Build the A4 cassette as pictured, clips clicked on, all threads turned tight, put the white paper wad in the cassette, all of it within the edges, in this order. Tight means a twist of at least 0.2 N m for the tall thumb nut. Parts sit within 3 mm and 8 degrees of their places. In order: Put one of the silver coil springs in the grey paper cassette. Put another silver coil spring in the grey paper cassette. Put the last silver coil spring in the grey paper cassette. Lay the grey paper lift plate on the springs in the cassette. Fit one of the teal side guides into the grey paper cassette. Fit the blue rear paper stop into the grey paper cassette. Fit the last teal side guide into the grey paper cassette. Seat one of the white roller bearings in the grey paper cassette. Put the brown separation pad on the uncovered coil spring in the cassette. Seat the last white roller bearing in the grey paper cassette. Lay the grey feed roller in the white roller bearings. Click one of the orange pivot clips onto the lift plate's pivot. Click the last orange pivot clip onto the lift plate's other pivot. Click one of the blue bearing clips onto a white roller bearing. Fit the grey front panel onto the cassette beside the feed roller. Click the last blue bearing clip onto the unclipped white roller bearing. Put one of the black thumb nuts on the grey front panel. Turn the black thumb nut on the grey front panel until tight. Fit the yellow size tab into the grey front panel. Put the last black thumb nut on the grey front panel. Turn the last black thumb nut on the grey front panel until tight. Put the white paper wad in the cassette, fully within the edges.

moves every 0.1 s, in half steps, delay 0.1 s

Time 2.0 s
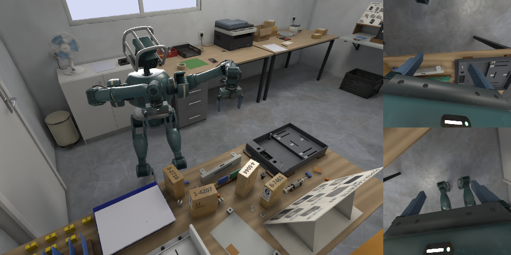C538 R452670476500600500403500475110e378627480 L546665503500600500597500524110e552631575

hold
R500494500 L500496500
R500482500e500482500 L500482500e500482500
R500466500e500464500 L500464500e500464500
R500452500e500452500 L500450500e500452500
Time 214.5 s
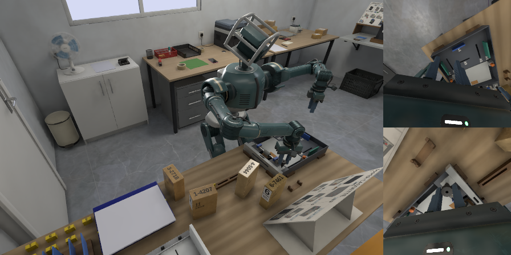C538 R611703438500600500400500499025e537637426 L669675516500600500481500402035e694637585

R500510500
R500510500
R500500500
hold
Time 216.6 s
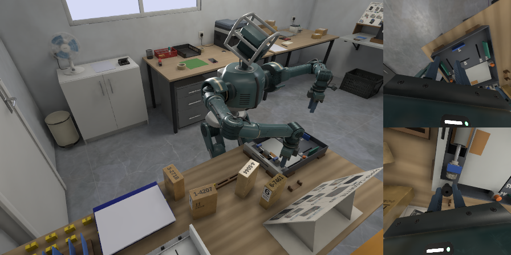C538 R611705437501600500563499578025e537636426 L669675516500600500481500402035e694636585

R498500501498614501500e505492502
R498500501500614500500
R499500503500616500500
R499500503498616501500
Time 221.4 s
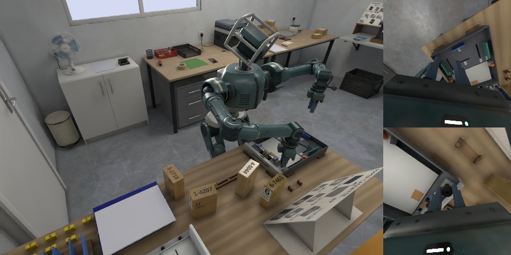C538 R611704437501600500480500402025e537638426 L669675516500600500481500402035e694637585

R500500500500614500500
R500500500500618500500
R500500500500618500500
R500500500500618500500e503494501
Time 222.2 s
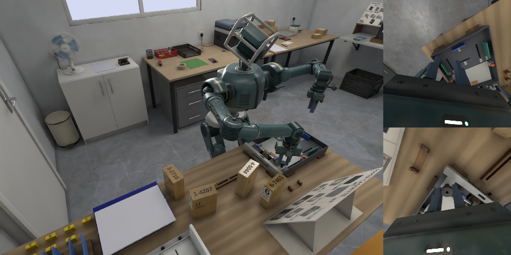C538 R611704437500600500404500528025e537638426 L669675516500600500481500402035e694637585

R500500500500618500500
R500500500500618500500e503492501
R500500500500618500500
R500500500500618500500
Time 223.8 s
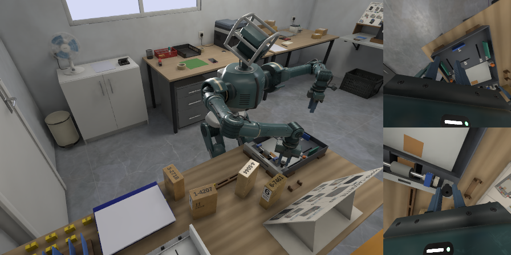C538 R611705437501600500586500449025e537635426 L669675516500600500481500402035e694637585

R500500500500572500500
hold
hold
hold
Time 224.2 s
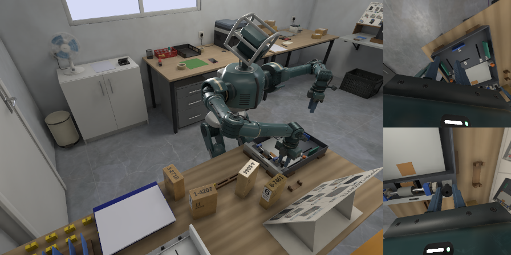C538 R611705437501600500557500418025e537635426 L669675516500600500481500402035e694636585

R500500500500500500510
R500500500500500500508
hold
hold
R500500500500474500500
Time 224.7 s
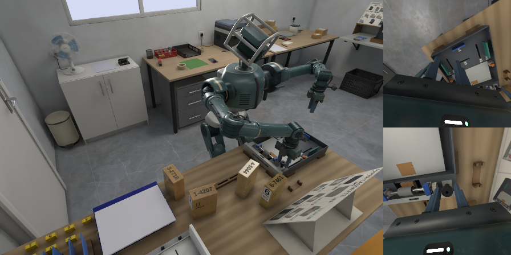C538 R611705437501600500557500418033e537635426 L669675516500600500481500402035e694636585

R500500500500430500500
R500500500500396500500
R500500500501384502500
R500500500500382500500e503498501
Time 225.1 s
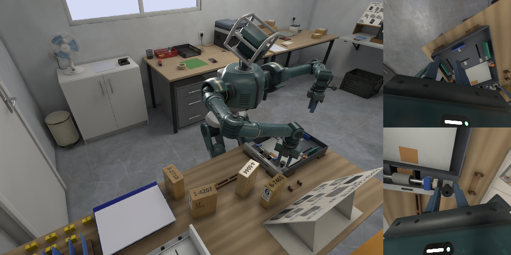C538 R611705437501600500586500449033e537636426 L669675516500600500481500402035e694636585

R500500500500382500500
R500500500500382500500
R500500500500382500500
R500500500500382500500
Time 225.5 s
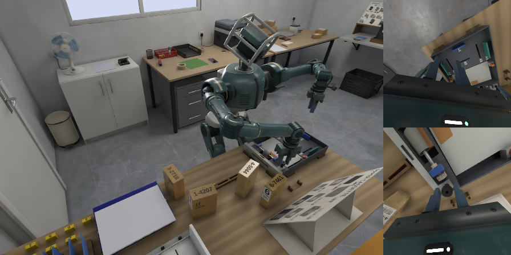C538 R611705437500600500595500531033e538636426 L669675516500600500481500402035e694637585

R500500500500382500500
R500500500500382500500
R500500500500382500500
R500500500502382499500e500498500
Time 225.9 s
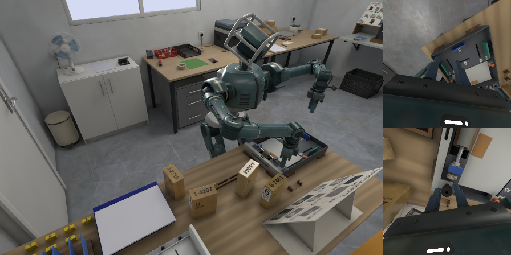C538 R611705437500600500530500595033e537637426 L669675516500600500481500402035e694637585

R500500500502382499500
R499500498500382500500
R500502500500382500500
R500500500500382500500
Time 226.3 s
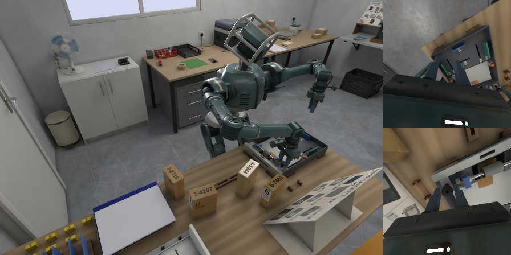C538 R611705437500600500457500590033e537637426 L669675516500600500481500402035e694637585

R500500500500382500500
R500500500500382500500
R500500500501382502500
R500500500501382502500e503496501
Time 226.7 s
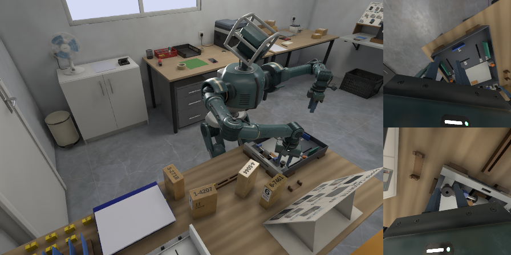C538 R611705437500600500402500518033e537639426 L669675516500600500481500402035e694637585

R500500500500382500500
R500500500500382500500
R500500500500382500500
R500500500500382500500
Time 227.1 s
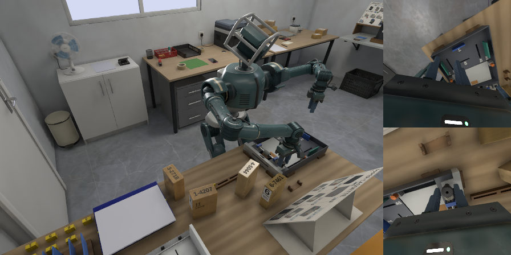C538 R611705437500600500422500438033e537638426 L669675516500600500481500402035e694637585

R500500500501382502500
R500500500501406502467
R501500502500452500500
R500500500
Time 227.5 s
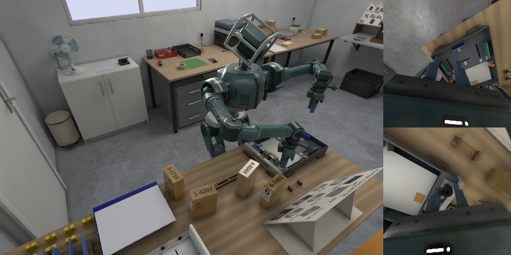C538 R611705437500600500479500402028e537639426 L669675516500600500481500402035e694637585

hold
R500500500500526500500
R500500500500570500500
R500500500500604500500e503492501
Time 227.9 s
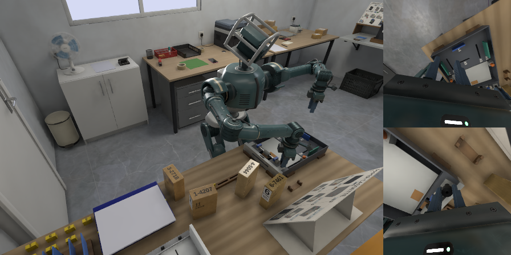C538 R611705437500600500478500402025e537639426 L669675516500600500481500402035e694637585

R500500500500616500500
R500500500500618500500
R500500500500618500500
R500500500500618500500
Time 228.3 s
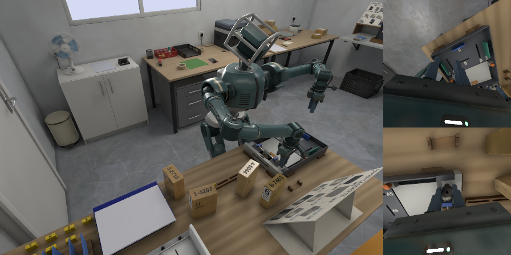C538 R611705437500600500415500447025e537638426 L669675516500600500481500402035e694636585

R500500500498618501500
R500500500498620501500
R500500500498620501500e503494501
R500500500498618501500
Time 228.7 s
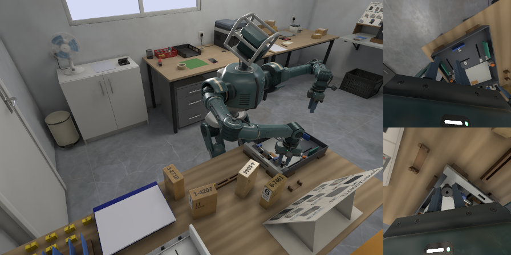C538 R611705437500600500408500538025e537638426 L669675516500600500481500402035e694637585

R500500500498618501500
R500500500498618501500
R500500500500618500500e503492501
R500500500500618500500
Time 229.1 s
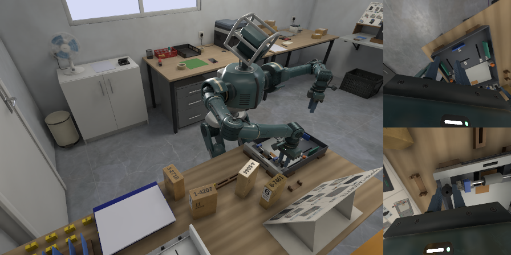C538 R611705437500600500458500591025e537638426 L669675516500600500481500402035e694637585

R500500500498618501500
R500500500498618501500
R500500500498618501500
R500500500498618501500
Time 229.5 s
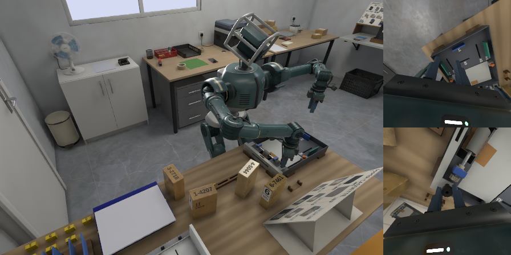C538 R611705437500600500540500592025e537637426 L669675516500600500481500402035e694636585

R500500500498618501500
R500500500498618501500e505492502
R500500500498618501500
R500500500498618501500
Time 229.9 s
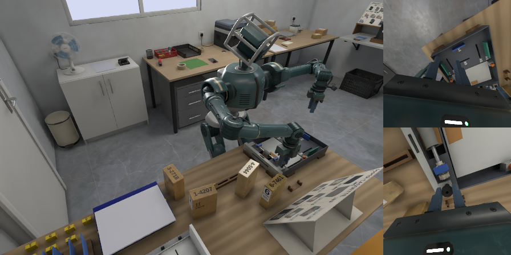C538 R611705437500600501595499530025e537636426 L669675516500600500481500402035e694636585

R500500500498620501500
R500500500498618501500
R500500500499618503500e508490502
R500500500501592502500
